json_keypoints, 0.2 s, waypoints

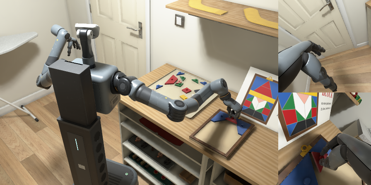R 344 -758 59, 0 -1 -100, -18 -98 1, 1, tips 16 33 124, 24 58 125, 6 44 70, -13 41 63. L 451 426 228, 0 0 -100, -100 0 0, 96, tips 17 13 122, 29 -106 123, 6 -107 125, -18 -107 121. Base. Camera -999 -796 1105, 74 36 -57, 42 -91 -3
{"right": {"points": [344.0, -757.2, 179.3, 345.7, -747.6, 59.2, 341.9, -768.4, 59.3], "thumb": [16.4, 33.5, 123.6], "index": [24.5, 58.2, 125.4], "middle": [5.6, 44.1, 70.1], "ring": [-13.3, 41.1, 62.6]}, "left": {"points": [450.7, 426.0, 348.1, 392.6, 426.0, 228.1, 508.6, 426.0, 228.0], "thumb": [16.9, 12.6, 122.0], "index": [29.1, -106.0, 123.5], "middle": [5.6, -106.9, 124.6], "ring": [-18.0, -107.0, 121.0]}, "base": [0.0, 0.0, 0.000]}

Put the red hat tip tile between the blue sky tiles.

{"right": {"points": [344.4, -756.9, 179.1, 346.0, -747.9, 59.0, 342.2, -767.5, 59.1], "thumb": [17.0, 37.8, 122.8], "index": [24.4, 54.0, 124.3], "middle": [5.6, 44.1, 70.0], "ring": [-13.1, 41.1, 62.5]}, "left": {"points": [450.6, 426.1, 348.0, 392.6, 426.1, 228.0, 508.6, 426.1, 228.0]}, "base": [0.0, -0.1, 0.000]}
